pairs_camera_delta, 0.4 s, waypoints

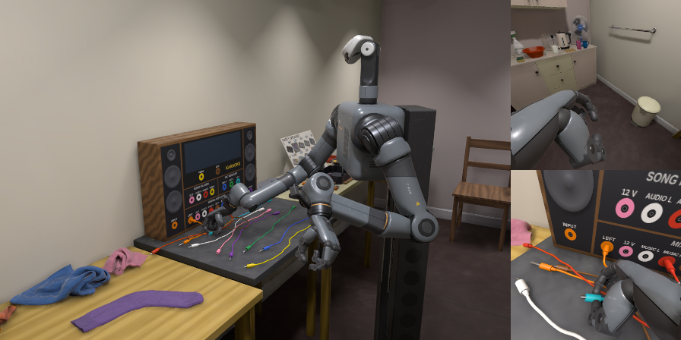R -190 280 1761, -17 97 -18, -79 -2 61, 0, tips 17 33 107, 25 56 108, 6 44 68, -13 40 60. L 132 246 1029, -49 87 -2, -60 -32 73, 10, tips 17 -27 108, 26 -65 109, 6 -44 75, -13 -40 67. Base. Camera 702, -1 -97 -25

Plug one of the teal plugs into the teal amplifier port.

R: position x=+14 y=-13 z=-15 rotation rx=+0.0 ry=+2.1 rz=+0.3 grip=-1 thumb thumb_x=+2 thumb_y=+12 thumb_z=-5 index index_x=-1 index_y=-11 index_z=-6 middle middle_x=+0 middle_y=+1 middle_z=-4 ring ring_x=+0 ring_y=+2 ring_z=-4 | L: position x=+0 y=+0 z=+0 grip=+1 thumb thumb_x=+0 thumb_y=+0 thumb_z=+0 index index_x=+0 index_y=+0 index_z=+0 middle middle_x=+0 middle_y=+0 middle_z=+0 ring ring_x=+0 ring_y=+0 ring_z=+0 | base forward=+0 left=+0 turn_left=+0.0
